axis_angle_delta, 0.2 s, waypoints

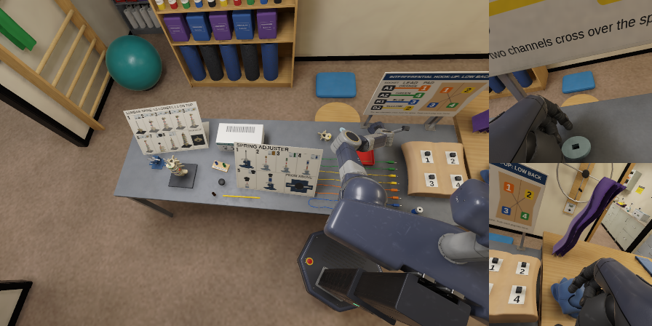R 423 -331 344, 16 26 -95, 99 0 17, 30, tips 15 16 125, 15 78 126, 7 43 74, -10 40 66, -22 39 59. L 684 184 21, 25 -28 -93, -74 -67 0, 31, tips 15 -15 124, 15 -78 125, 6 -44 75, -10 -40 66, -22 -39 60. Base. Camera -218 319 1305, 27 32 -91, 52 -84 -14

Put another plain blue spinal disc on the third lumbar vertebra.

right position: 0.0 0.0 0.0; gripper: 3.0; thumb: 0.0 0.0 0.0; middle: 0.0 0.0 0.0; ring: 0.0 0.0 0.0; little: 0.0 0.0 0.0
left position: 0.0 0.0 -0.7; rotation: 0.11 -0.69 0.71 0.1; gripper: 3.1; thumb: 0.0 0.0 0.0; index: 0.0 0.0 0.0; middle: 0.0 0.0 0.0; ring: -0.1 0.0 0.0; little: 0.0 0.0 0.0
base: 0.0 0.0 0.0
